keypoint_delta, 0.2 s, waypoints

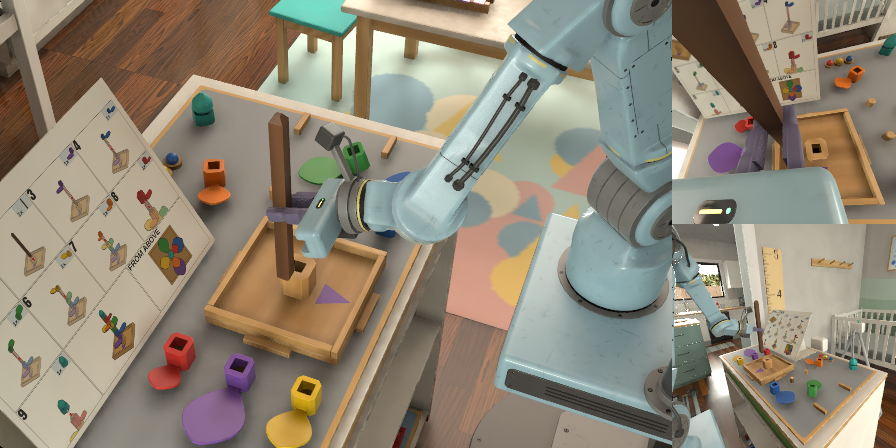R -55 813 841, -89 31 34, 36 1 93, 17. Base. Camera 1036, 1 71 70, 100 -1 0

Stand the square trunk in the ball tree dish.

R503500509507500516495500485 B500500500
